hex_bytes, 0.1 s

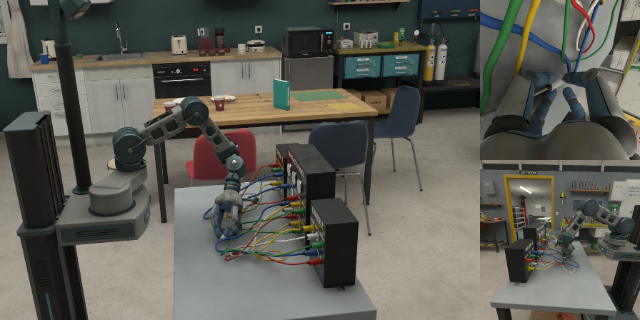R -86 834 1512, -19 67 -72, -81 -52 -27, 24, tips 0 -22 158, 22 0 158, 0 21 158, -22 0 158. Base. Camera 862, -1 35 94, 100 3 0

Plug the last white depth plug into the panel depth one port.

7D38087E48077FC7F2F2C80080080080080080080080080080D800800800800800
